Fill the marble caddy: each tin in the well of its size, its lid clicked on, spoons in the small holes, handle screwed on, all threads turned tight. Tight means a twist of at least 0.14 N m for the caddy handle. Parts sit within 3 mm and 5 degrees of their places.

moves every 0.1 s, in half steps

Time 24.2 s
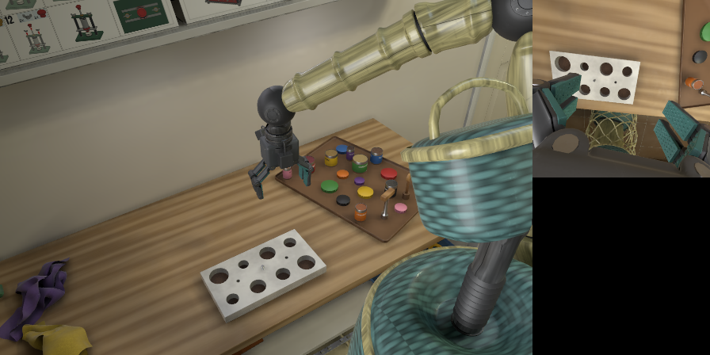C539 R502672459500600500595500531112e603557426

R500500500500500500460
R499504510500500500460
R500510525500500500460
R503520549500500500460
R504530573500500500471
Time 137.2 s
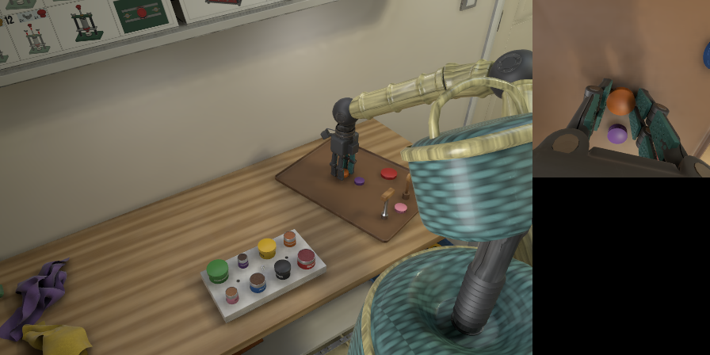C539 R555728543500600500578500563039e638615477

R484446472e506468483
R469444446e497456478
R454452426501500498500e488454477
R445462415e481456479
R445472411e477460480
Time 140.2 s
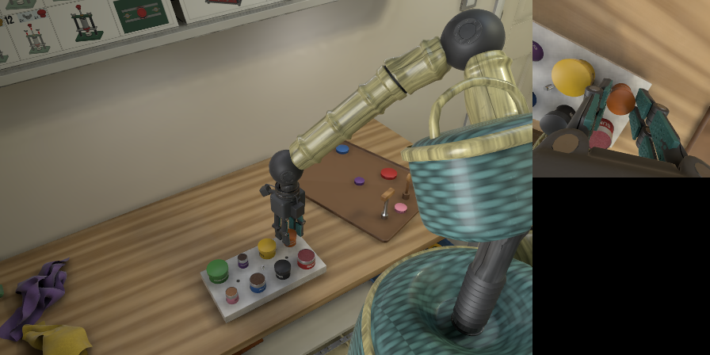C539 R505718463500600501578500563039e599584458

R500518500e498512508
R500516500e498512508
R500516500
hold
hold
R500510500
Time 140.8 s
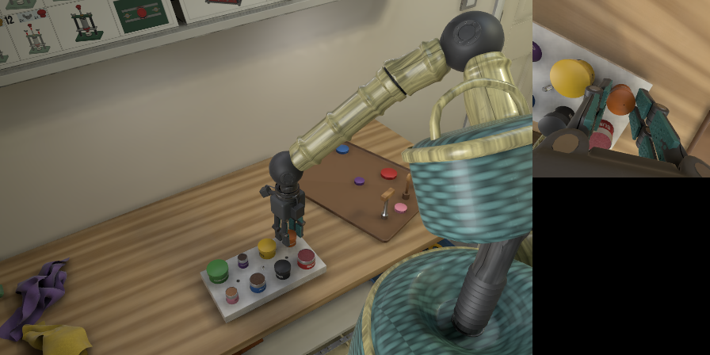C539 R505718463500600501578500563039e599585459

R500504500500500500514
R500502500
hold
hold
R500496500
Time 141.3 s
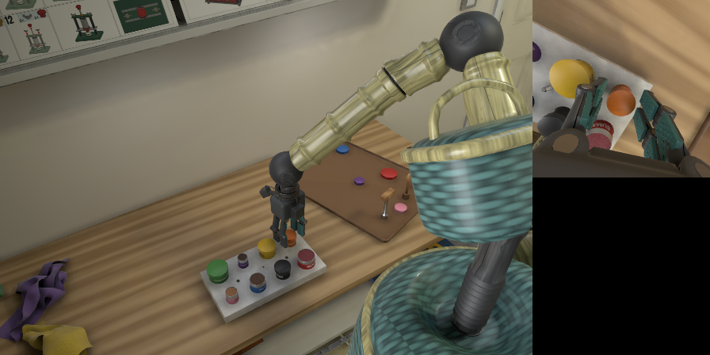C539 R505719463500600501578500563053e598585459

R500482500
R502464501
R510452509
R522448524500500500497e549490499
R540462546e565502508
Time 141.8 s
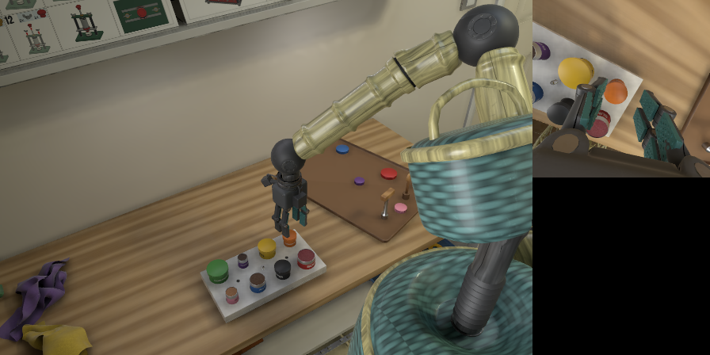C539 R507709466500600501578500563051e606582457

R558480567e570510512
R567494574e571516514
R567500574e567518515
R566506576e562522516
R565510578e558524515
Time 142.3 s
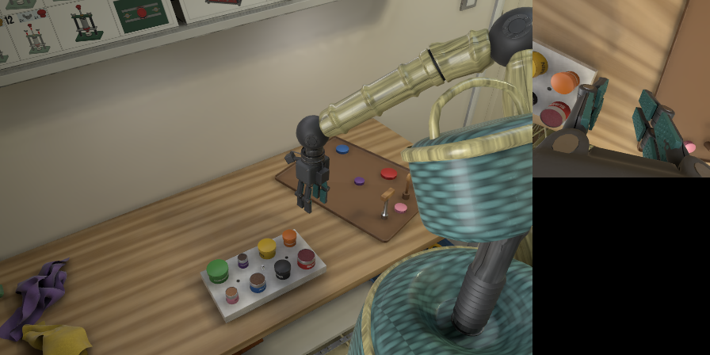C539 R525707485500600500578500563050e625587461

R566514576e555526513
R567514574e553526511
R567516574e549526511
R567520574e544528512
R564522575e543530512
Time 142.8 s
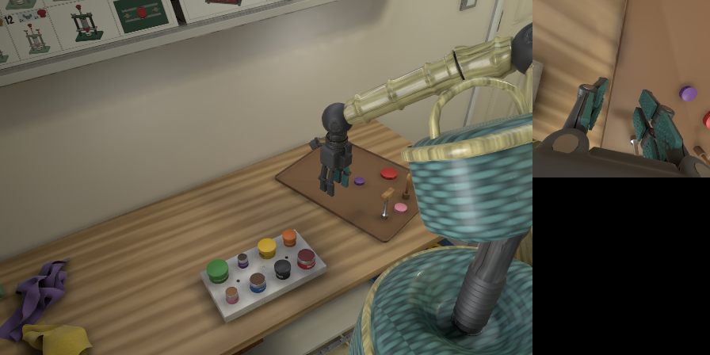C539 R544711506500600500578500563050e640595465

R564522575e541532511
R565522573e539532510
R563526573e534534511
R560528570e530534512
R552528561e524530512
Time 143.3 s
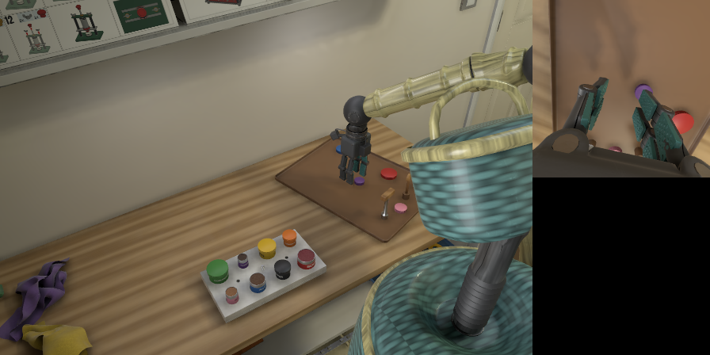C539 R562718527500600500578500563050e651605468

R537526541
R520520523
R508510509
R501502503
hold
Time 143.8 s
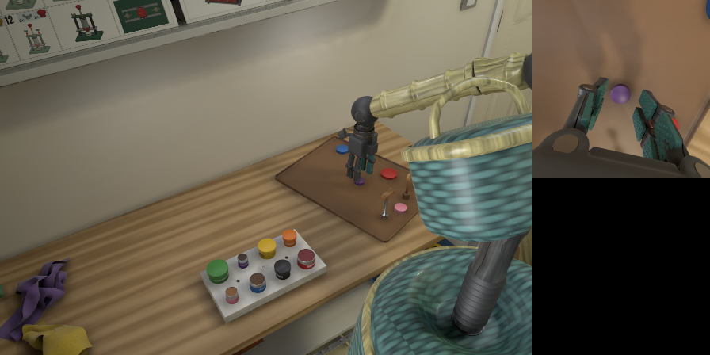C539 R568723533500600500578500563050e653608470

hold
hold
hold
R499498497
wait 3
R499518497
R499534497
R500536500
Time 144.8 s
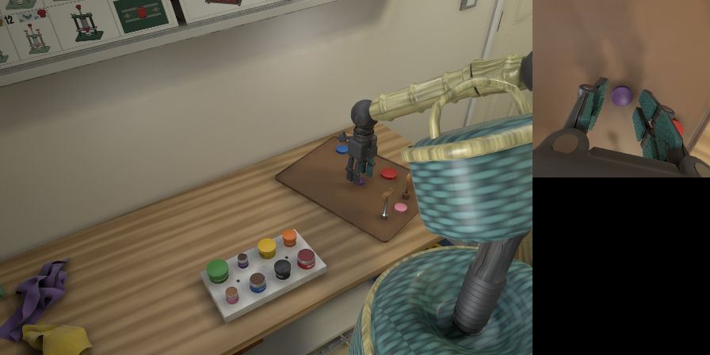C539 R567727533500600500578500563050e652609471

R499524502
R498512499
hold
hold
R501498498500500500472
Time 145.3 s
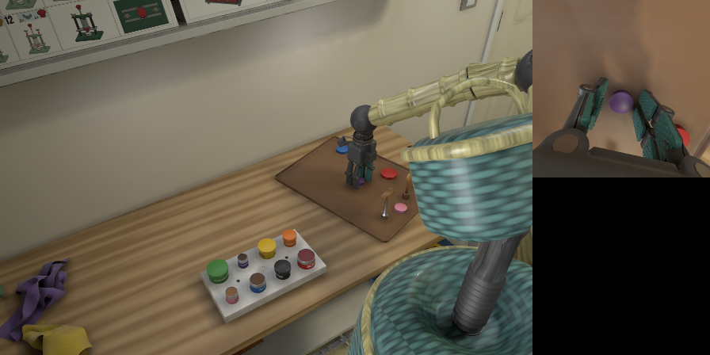C539 R567730533500600500578500563050e650611472

Re506506500
hold
hold
hold
hold
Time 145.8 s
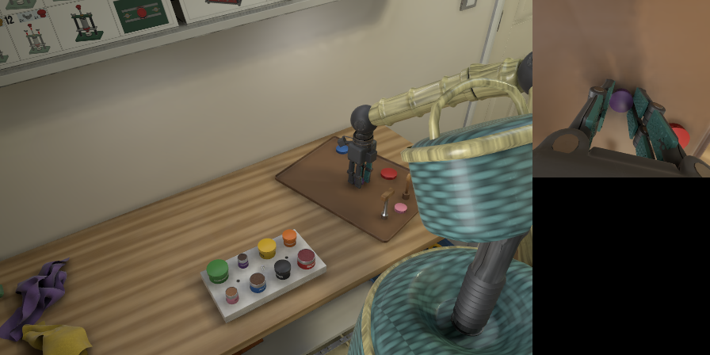C539 R567730533500600500578500563032e651611472

R498480499
R495460496
R478446478
R455444458e486466485
R437452442e473464487
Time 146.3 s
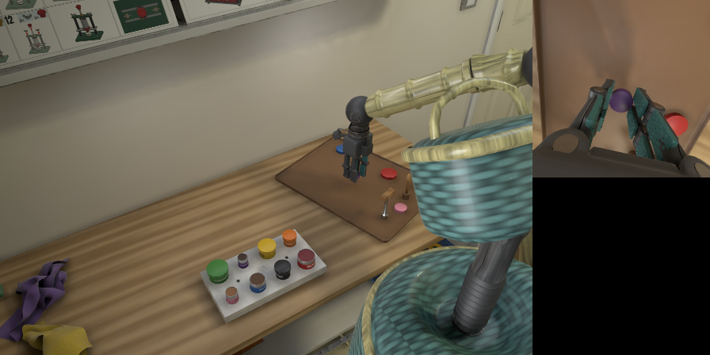C539 R561718527500600501578500563032e650605469

R427464432e461464490
R424472429e454466492
R422476429e450468492
R421480426e447472494
R421484426e444474492
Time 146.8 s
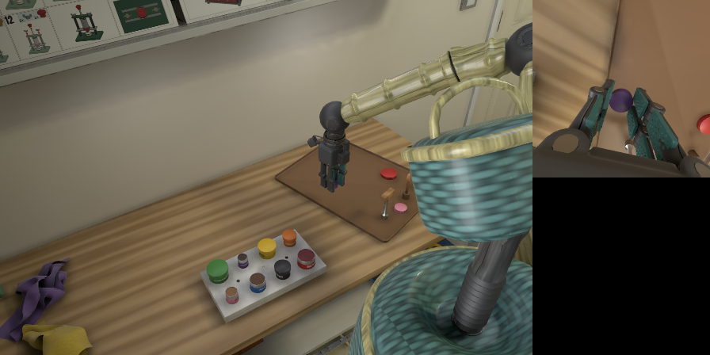C539 R539711507501600501578499563032e637595466

R421488426e440476491
R421490426e437478492
R421492426e435480492
R421492426e432482489
R421494426e430484488
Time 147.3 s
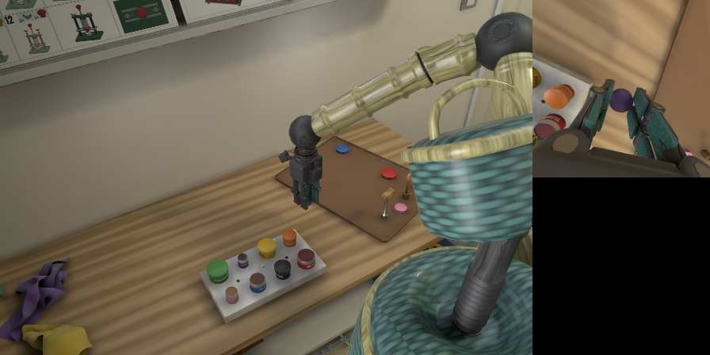C539 R517709487501600501578499563032e618589463

R421494426e428484488
R421496426e427486485
R421498426e425490484
R421498426e424494482
R420500428e423494479
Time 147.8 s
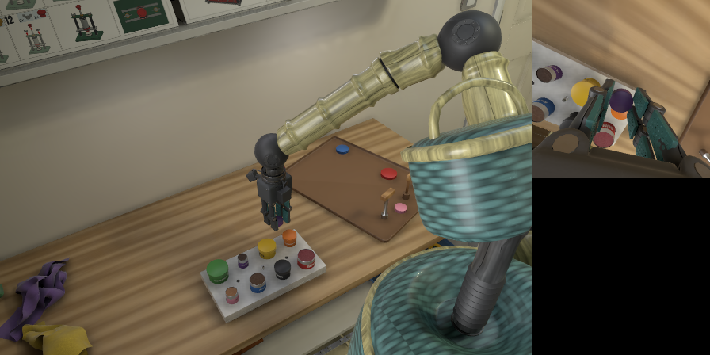C539 R495708466501600501578499563032e597585458

R421504426e421498479
R423506427e421500477
R426508430e424504476
R430510436
R450514452
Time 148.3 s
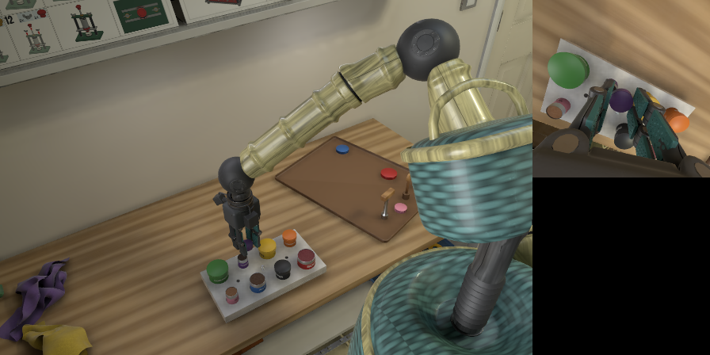C539 R474711447501600501578499563032e575585451

R471512474
R487508489
R497502497
hold
hold
hold
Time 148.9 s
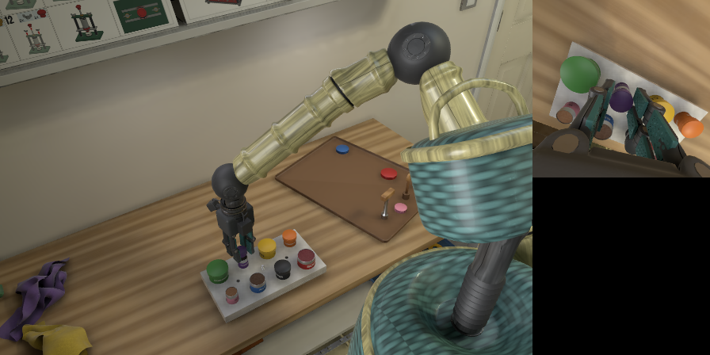C539 R472712445500600501578500563032e570585449

hold
R502500501
R501500503
hold
R500500500
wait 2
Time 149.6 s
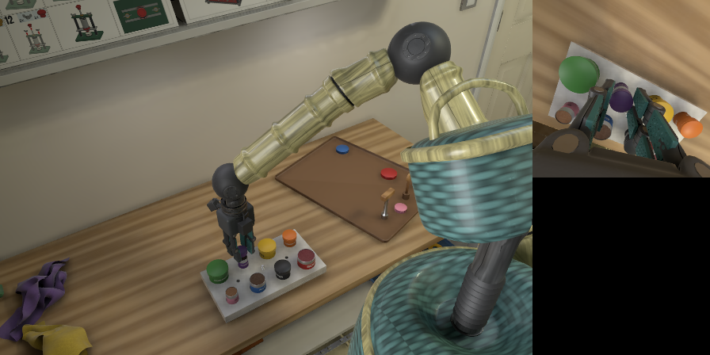C539 R472712445500600501578500563032e571586449

R503508499
R503516499
R501520498
R501520498e493514510
R500522500e494514511
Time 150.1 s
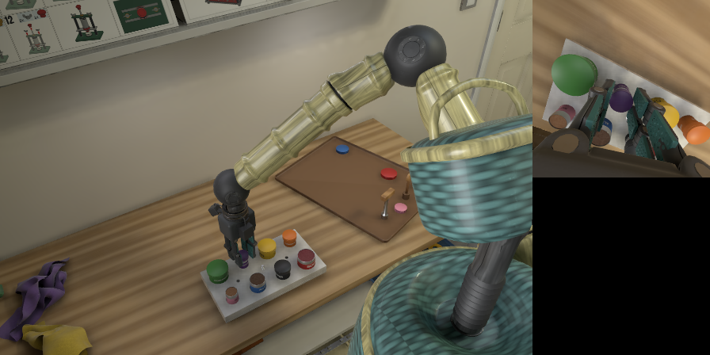C539 R472717445500600501578499563032e569587450

R500520500e492510506
R500518500e493508502
R500516500e493506502
R500518500e493506502
Re493506502
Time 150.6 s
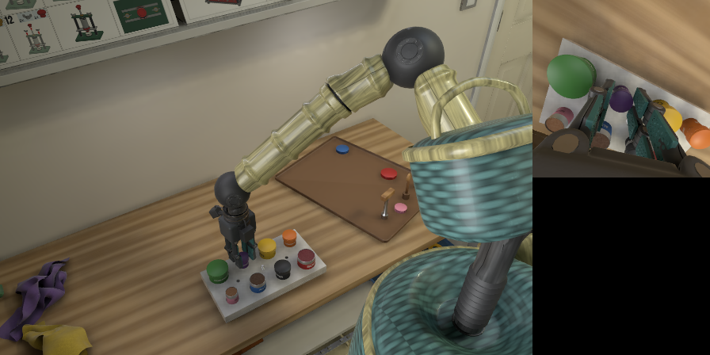C539 R472718445500600501578500563032e568588451

hold
hold
R500510500
R500504500498500499515
R500502500
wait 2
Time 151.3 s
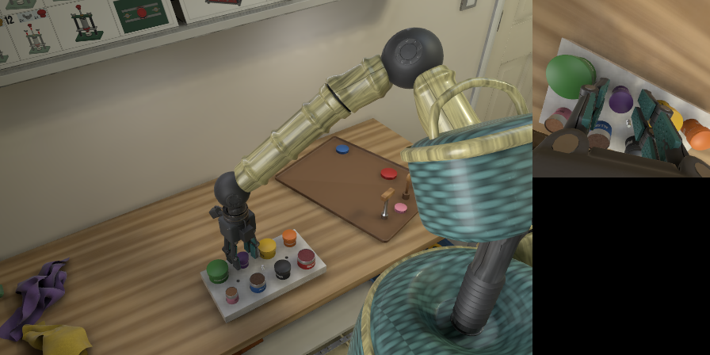C539 R472719445500600500578500563047e568589451

R501496498
R500482500
R503464503500500500524
R517452512
R534452526
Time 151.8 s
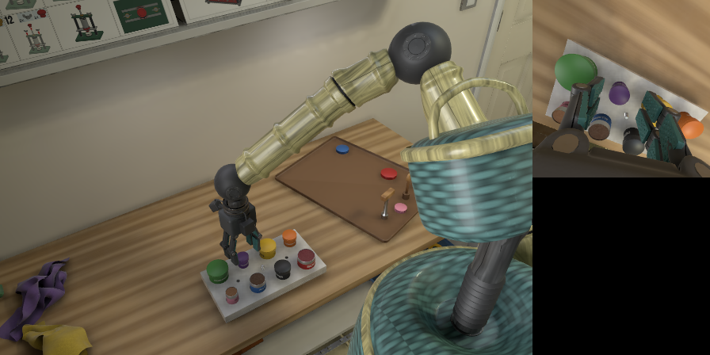C539 R474712446500600500578500563069e573585450

R555462545e569484514
R572476557e581492524
R579486563e584496525
R580492564e581500522
R581498562e580504519
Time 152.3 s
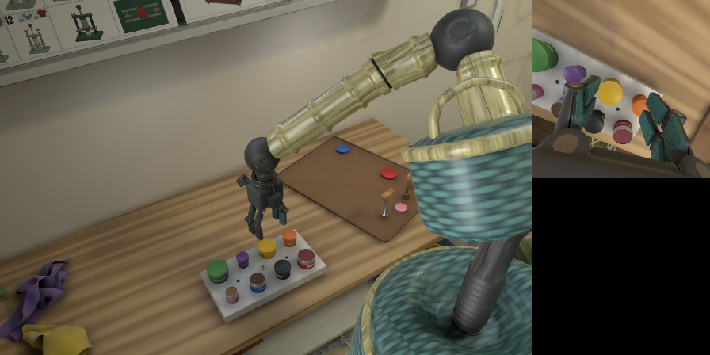C539 R493705461500600500578501563071e595583456

R580500564e577506516
R580502564e575508516
R580504564e575510514
R580506566503500499500e574512513
R580508564e572514511
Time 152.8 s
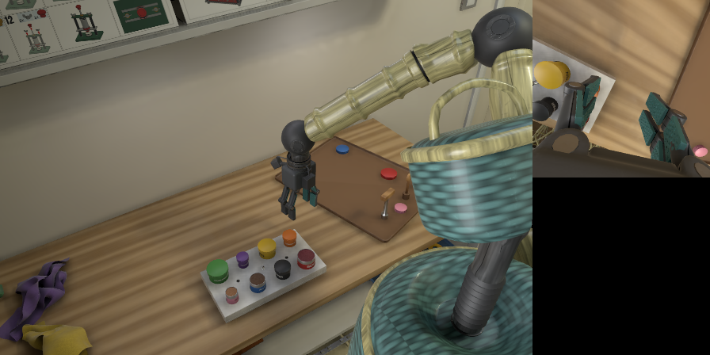C539 R516706479500600500578500563071e617586460

R580508564e570516510
R578508563e569518507
R578510563e567518507
R578512563e565520506
R578512563e564522504
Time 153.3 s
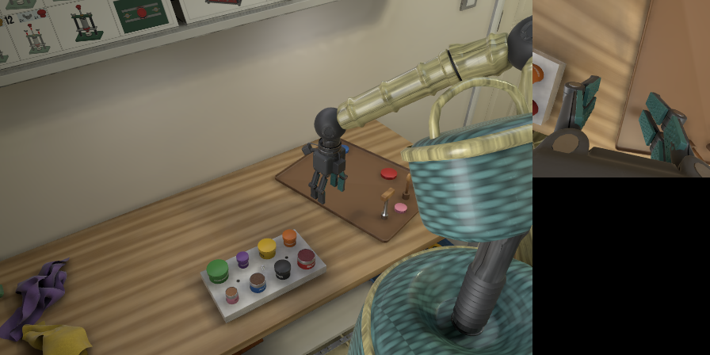C539 R538709497500600500578500563071e637591463

R580512564e561524501
R578512563e559524500
R578514563e556526501
R578516563e554528503
R581516562e550528501
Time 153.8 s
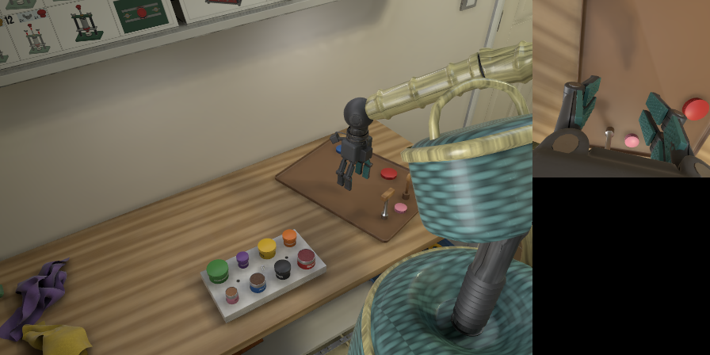C539 R560713514500600500578500563071e654599463

R578516563e546528500
R578518563e544530501
R578520563e542530501
R577520561e537530501
R572524557e531530502
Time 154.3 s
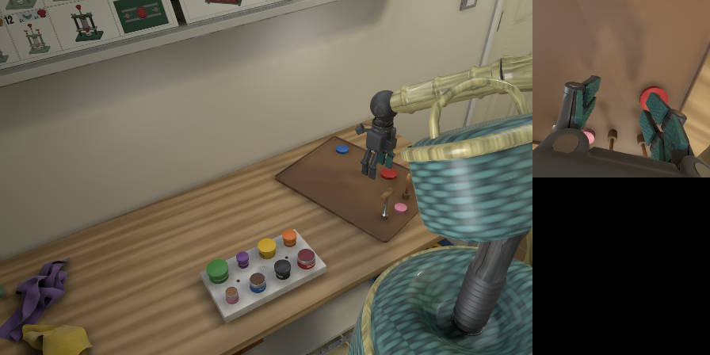C539 R583718532500600500578500563071e666607463

R565524552e524528504
R547520538e516520503
R527516521e510514503
R510510507
hold
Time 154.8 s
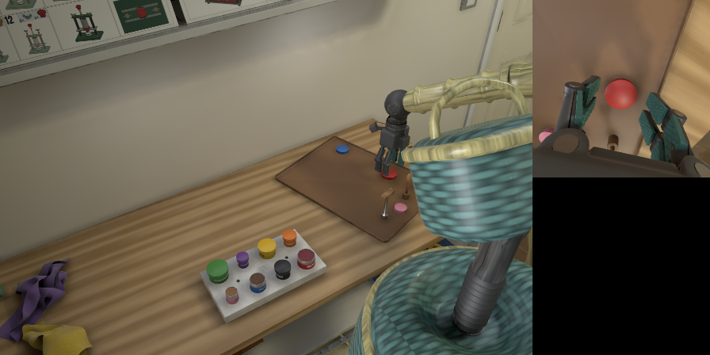C539 R594724541500600500578500563071e671613464

hold
hold
hold
hold
R497498497
hold
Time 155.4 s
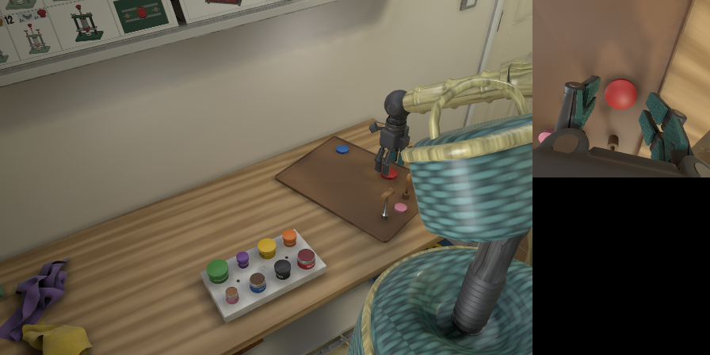C539 R594724540500600500578500563071e671613464

hold
hold
R500518500
R499534502
R499534502
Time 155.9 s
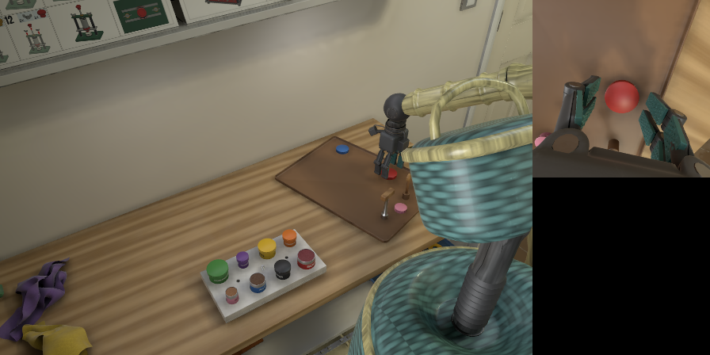C539 R594727541500600500578500563071e670614466

R500524500
R501512498
hold
hold
R498498499500500500472
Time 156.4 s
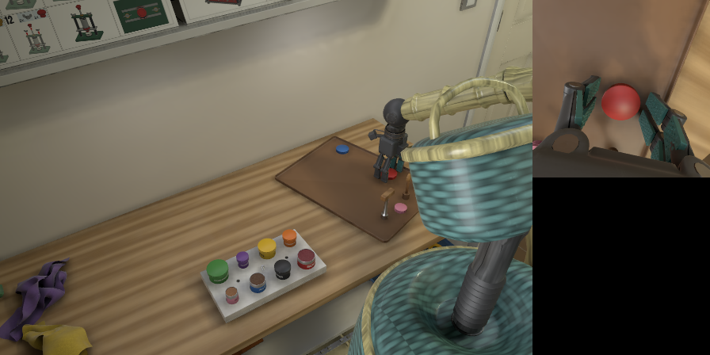C539 R594731541500600500578500563071e669615466

hold
hold
hold
hold
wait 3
R501480498
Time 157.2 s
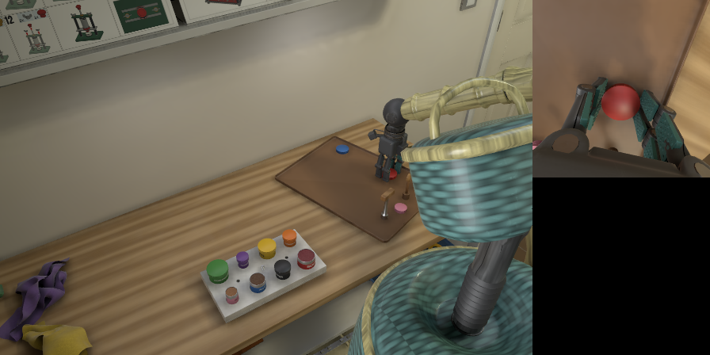C539 R594730541500600500578500563052e669615466

R497460495e510488489
R482446477e507478485
R463444457e498464480
R449450437500502500500e489458482
R440460426498504499500e484460484
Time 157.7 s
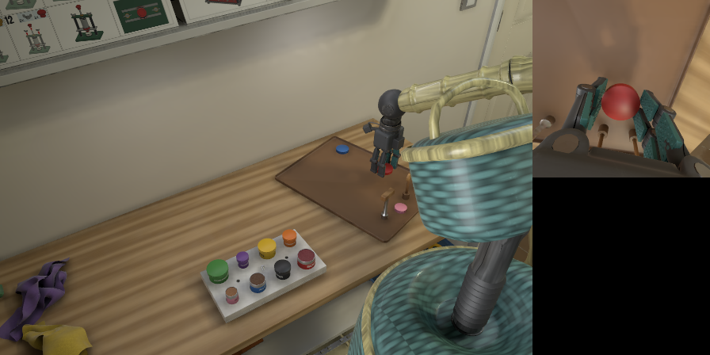C539 R585717530500600501579500562052e669607462

R437470423498504499500e479462487
R435478420e474466490
R434482418498504499500e470466490
R432484417e465466493
R432486417499504502500e463466492
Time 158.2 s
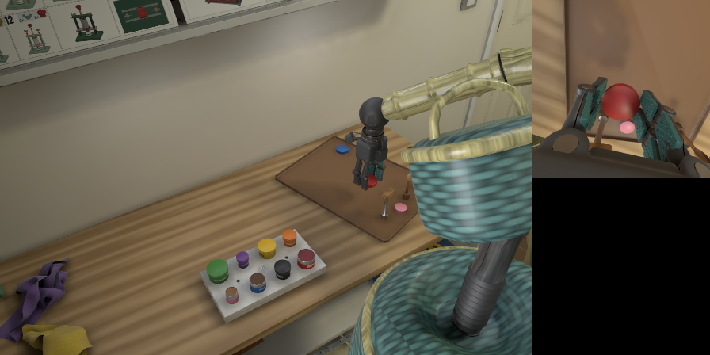C539 R567711508501600500581499559052e661597459

R434490418499506502500e458466493
R434490418e453468495
R431490419497504501500e449470494
R434494418497506501500e445470495
R434496418e441470494
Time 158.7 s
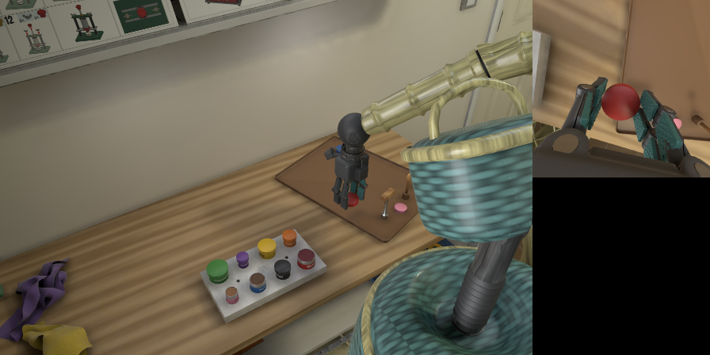C539 R549709485500600500583500555052e647587456

R434496418500504500500e437472494
R432498417500504500500
R434500418497504501500
R432500417497504501500e428478489
R434502418499504502500e426480489
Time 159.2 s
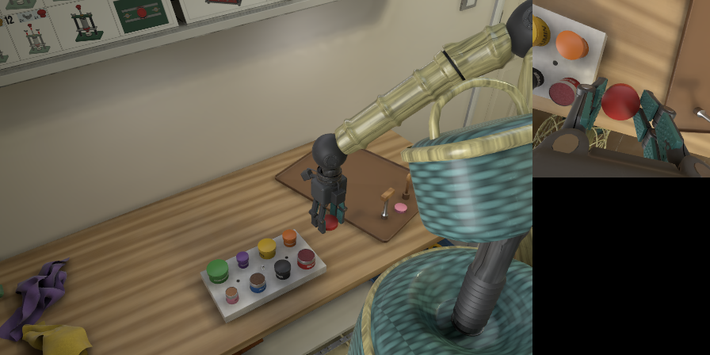C539 R530709463501600500586499552052e627579453

R433504420499504502500e423480486
R437508423e421484485
R442512431497502501500e426490487
R457514451e444496492
R474514471e465502497
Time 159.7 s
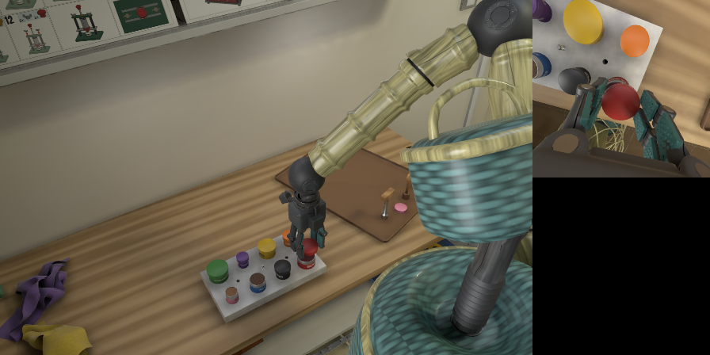C539 R516712445500600500587500550052e607574449

R490508486e485502501
R497502497500500500500e497502501
Re499500502
hold
hold
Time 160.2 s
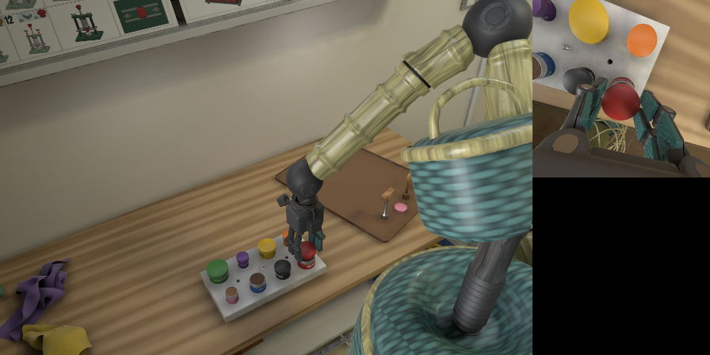C539 R515712444500600500587500550052e604574449

hold
R502500501
hold
hold
hold
R500508500
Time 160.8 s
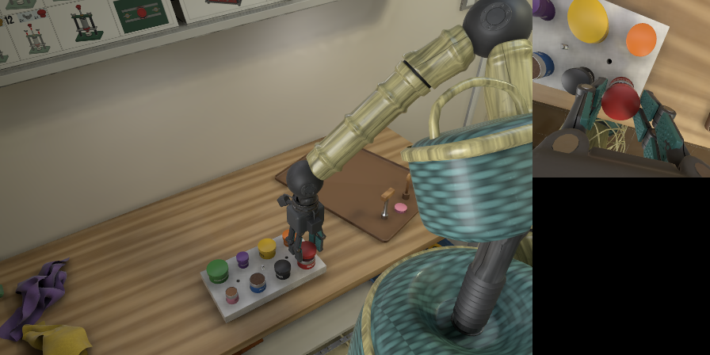C539 R515713444500600500587500550052e605574449

R499516502
R497520501
R498520499
R501520498
R501520498
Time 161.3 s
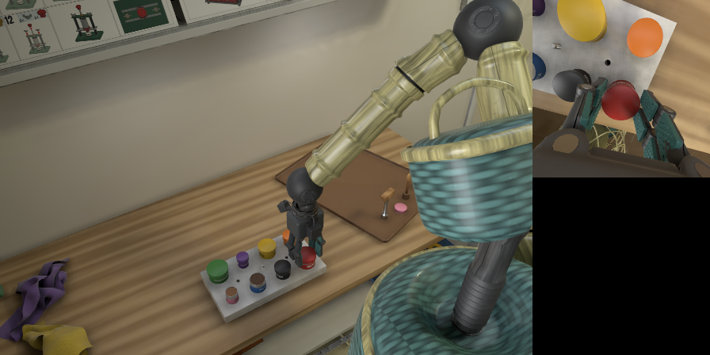C539 R515718444500600500587500550052e601576450

R500518500e493510508
R500516500e495510509
R500516500e492506504
hold
hold
hold
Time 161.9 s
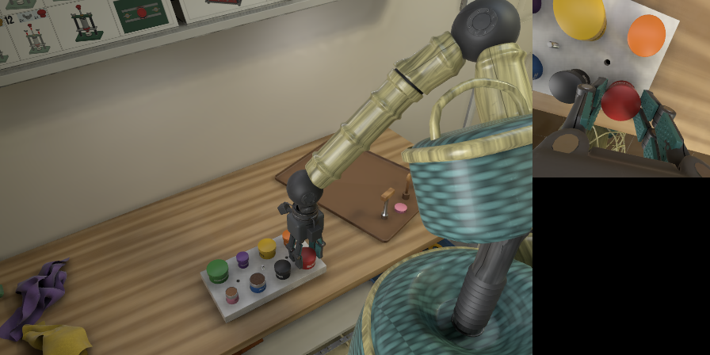C539 R515719444500600500587500550052e600577451

R499506502
R499502502500500500515
hold
hold
hold
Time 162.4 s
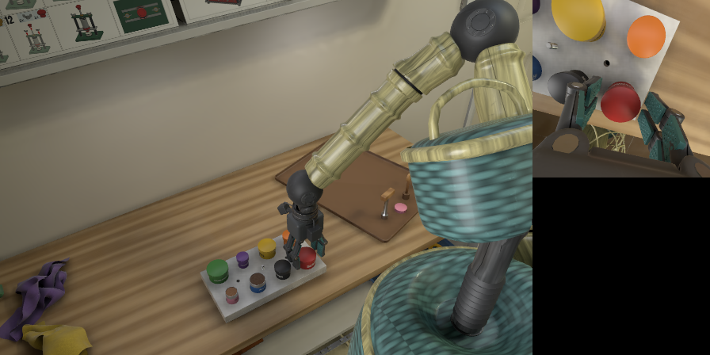C539 R515720444500600500587500550067e600577451

R501496498
R500480500
R502460501500502500483
R516442509500504500500e552482487
R533434523500508500500e576480487
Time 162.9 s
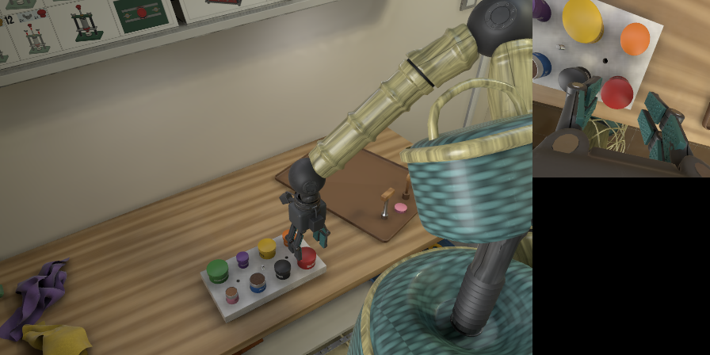C539 R518710446500600500588500548067e607574449

R555442539500518500500e589482484
R572454550500528500500e595484480
R579466555501534498500e589486478
R578472552501536498500e577488476
R573480549501538498500e567488475
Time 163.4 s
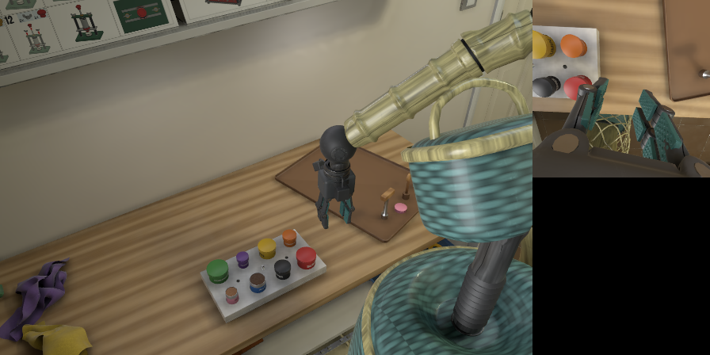C539 R537699460500600500598501521050e631570443

R569484547501538498500
R565488546501538498500
R564490544501538498500e545494477
R562492543501538498500
R562494543500538500500
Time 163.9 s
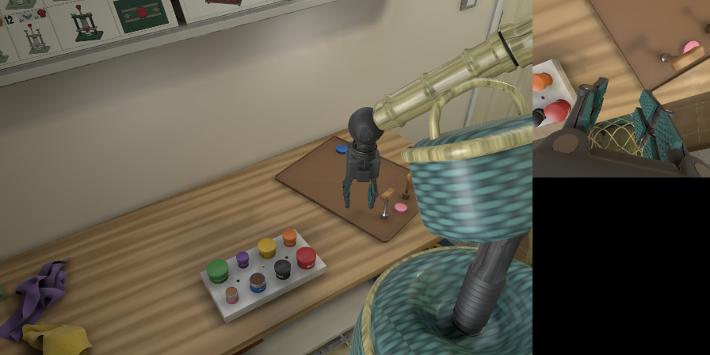C539 R556696472500600500599500484050e646568437

R562494543500538500500e536496480
R564496544501538498500e533498481
R565500546501538498500e529498482
R567500547501538498500e528498484
R573504549501536498500e528500486
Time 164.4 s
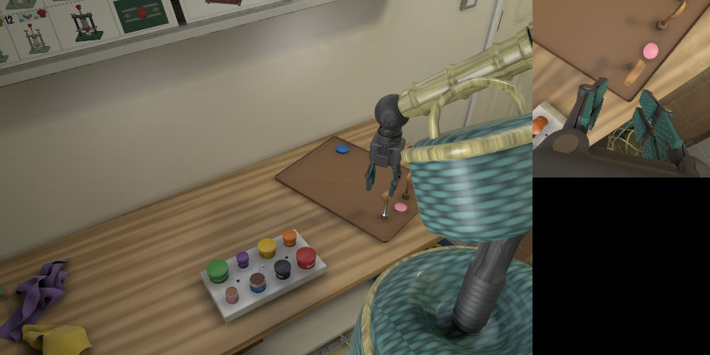C539 R574695484499600499587500450050e657568432

R577508554501536498500e529504488
R578518557501534498500e527510496
R577532554501530498500e522514505
R555552539501520498500e506518521
R529568520501510498500e490518532
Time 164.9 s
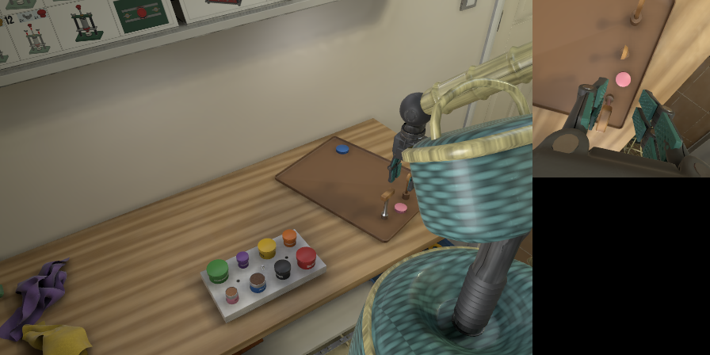C539 R593705497499600499571500429050e664572433

R511584510e473520544
R501590503e468524548
R498572499
R499546497
R499518497
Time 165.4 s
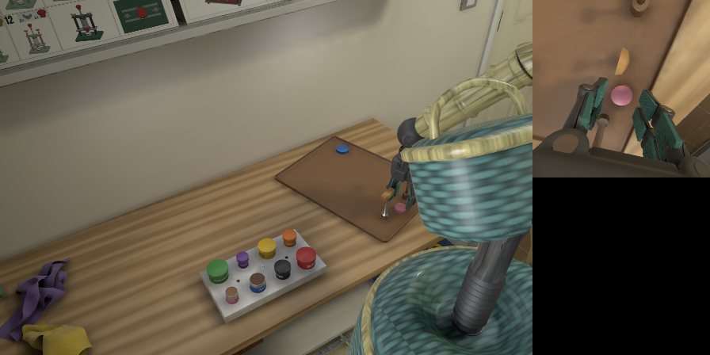C539 R594723498500600499570499429050e657578444

R499504497
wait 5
R498498499
hold
hold
hold
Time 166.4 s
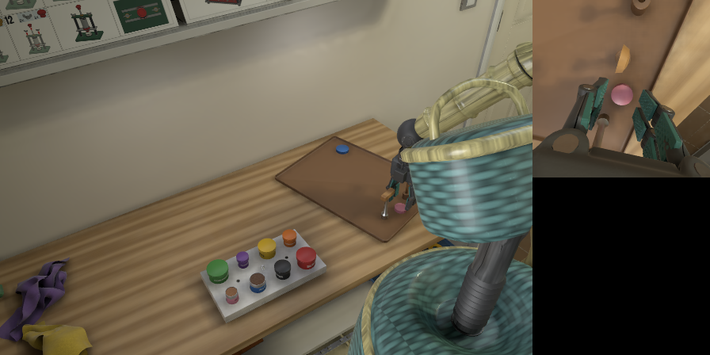C539 R594723498500600500570500429050e656578444

R502518501
R502534501
R499534502e494514519
R500524500
R501512498
